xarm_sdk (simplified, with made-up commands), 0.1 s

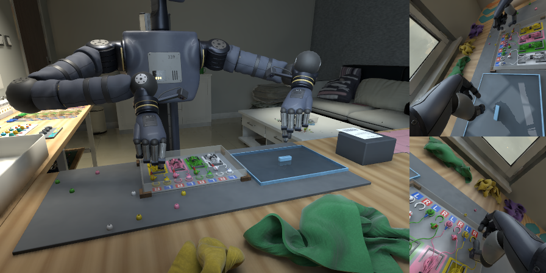R 518 -90 58, 0 0 -100, 100 -1 0, 11, tips 17 28 106, 17 66 108, 6 43 74, -10 40 66, -21 39 60. L 529 277 105, -1 0 -100, -67 74 0, 7, tips 15 -31 125, 15 -63 126, 7 -44 75, -10 -40 66, -21 -39 60. Base. Camera 1110 -147 324, -91 28 -30, 29 96 -2
right.set_servo_cartesian([517.6, -90.0, 58.3, -179.9, -0.1, 89.3])
right.set_gripper_position(99)
right.move_thumb(17.4, 28.4, 106.1)
right.move_index(17.3, 66.1, 107.9)
right.move_middle(6.5, 43.2, 74.4)
right.move_ring(-9.6, 40.3, 66.4)
right.move_little(-21.2, 39.0, 59.8)
left.set_servo_cartesian([528.6, 276.9, 104.6, 180.0, -0.4, -137.7])
left.set_gripper_position(62)
left.move_thumb(14.7, -31.4, 124.7)
left.move_index(15.4, -62.8, 125.7)
left.move_middle(6.7, -43.9, 74.6)
left.move_ring(-9.7, -40.5, 65.8)
left.move_little(-21.1, -39.2, 59.6)
base.move(0.0, 0.0, 0.0)

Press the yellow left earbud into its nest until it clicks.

right.set_servo_cartesian([515.8, -88.0, 54.2, -179.9, -0.1, 89.3])
right.set_gripper_position(97)
right.move_thumb(17.2, 29.0, 105.8)
right.move_index(17.1, 65.8, 107.8)
right.move_middle(6.4, 43.3, 74.8)
right.move_ring(-9.6, 40.3, 66.5)
right.move_little(-20.9, 39.0, 60.2)
left.set_servo_cartesian([528.7, 277.1, 104.6, 180.0, -0.4, -137.8])
left.move_thumb(14.7, -31.0, 124.6)
left.move_index(15.1, -61.9, 125.6)
left.move_middle(6.6, -43.9, 74.7)
left.move_little(-21.6, -39.5, 59.1)
base.move(0.2, 0.0, 0.0)
